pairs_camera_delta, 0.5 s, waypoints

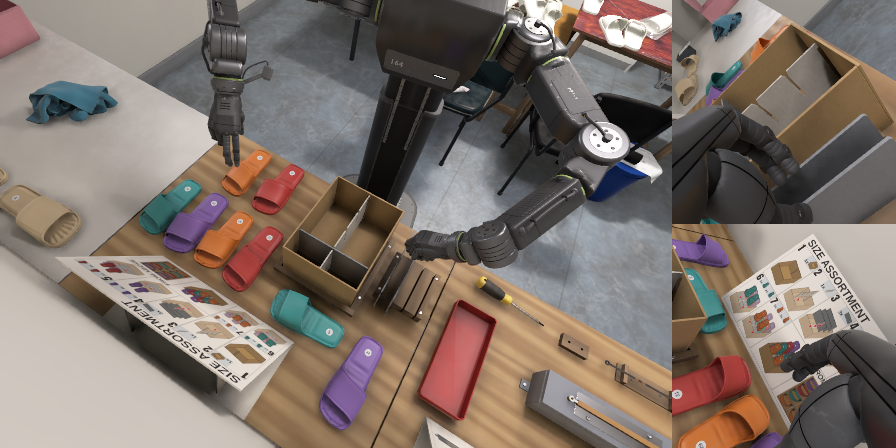R -221 -174 778, -10 50 86, -3 86 -51, 81, tips 13 -8 104, 20 86 105, 5 87 105, -8 33 56, -18 33 50. L 203 71 833, -11 50 86, 86 49 -17, 22, tips 12 -22 105, 19 -56 105, 5 -56 105, -8 -34 55, -18 -33 50. Base. Camera 1690, 11 -51 -86

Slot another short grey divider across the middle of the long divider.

R: position x=+0 y=+0 z=+0 thumb thumb_x=+0 thumb_y=+0 thumb_z=+1 index index_x=+0 index_y=+0 index_z=+0 middle middle_x=+0 middle_y=+0 middle_z=+0 ring ring_x=+0 ring_y=+0 ring_z=+0 little little_x=+0 little_y=+0 little_z=+0 | L: position x=-8 y=+24 z=+44 rotation rx=-0.4 ry=+0.8 rz=+0.4 grip=-1 thumb thumb_x=+0 thumb_y=+0 thumb_z=+0 middle middle_x=-1 middle_y=+0 middle_z=+0 ring ring_x=+0 ring_y=+0 ring_z=+0 little little_x=+0 little_y=+0 little_z=+0 | base forward=+0 left=+0 turn_left=+0.0
